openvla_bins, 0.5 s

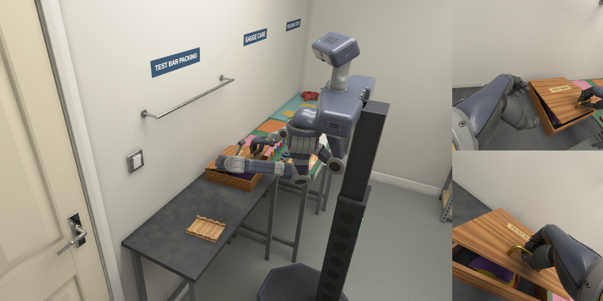R 157 20 1787, -26 77 58, -85 -47 24, 0, tips 14 41 123, 20 50 124, 4 48 123, -12 48 121, -29 54 110. L 22 64 1532, 35 24 90, 87 27 -41, 65, tips 15 -7 124, 21 -87 126, 4 -87 126, -13 -87 122, -28 -89 109. Base. Camera 1831, 1 -88 -48

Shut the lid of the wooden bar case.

134 148 136 134 122 138 0 128 128 128 128 128 128 128 128 128 128 128 128 128 128 128 148 158 101 97 108 163 211 128 132 128 128 124 127 128 124 127 128 124 128 128 124 126 128 128 128
